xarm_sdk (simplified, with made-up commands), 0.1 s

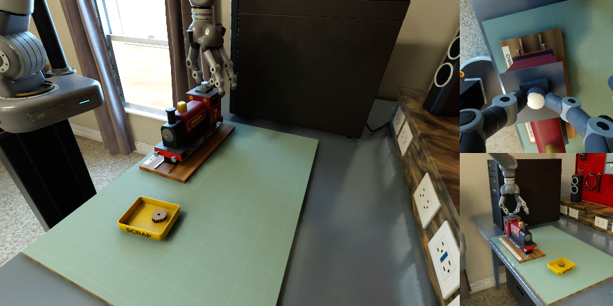R 446 355 215, 0 0 -100, 99 -11 0, 20, tips 0 -23 175, 30 97 175, 0 20 178, -30 95 176. Base. Camera 938 -273 456, -44 71 -55, 84 54 2
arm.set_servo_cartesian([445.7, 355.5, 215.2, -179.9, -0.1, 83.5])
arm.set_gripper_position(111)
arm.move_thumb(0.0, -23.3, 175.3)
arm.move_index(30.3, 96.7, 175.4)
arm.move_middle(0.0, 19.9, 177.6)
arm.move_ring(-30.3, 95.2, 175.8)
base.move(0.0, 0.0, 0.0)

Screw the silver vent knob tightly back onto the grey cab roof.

arm.set_servo_cartesian([445.3, 355.5, 215.6, -180.0, -0.1, 59.6])
arm.set_gripper_position(27)
arm.move_thumb(0.0, -9.8, 170.3)
arm.move_index(30.3, 94.1, 176.3)
arm.move_middle(0.0, 0.4, 169.6)
arm.move_ring(-30.3, 95.7, 175.3)
